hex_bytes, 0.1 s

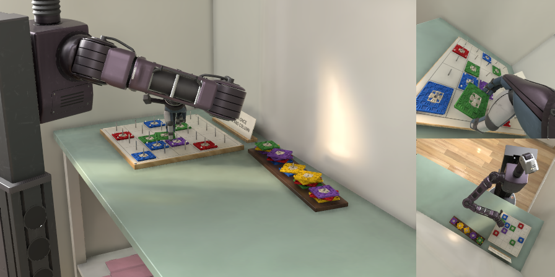R -119 636 1803, -3 100 -1, -5 1 100, 55, tips 13 5 104, 20 72 105, 5 73 105, -8 34 51, -18 33 46. Base. Camera 717, 0 34 94, 100 1 0

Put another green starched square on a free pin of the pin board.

8DA88D81D8077F9721812800800800800800800800800800800800800800800800800800800
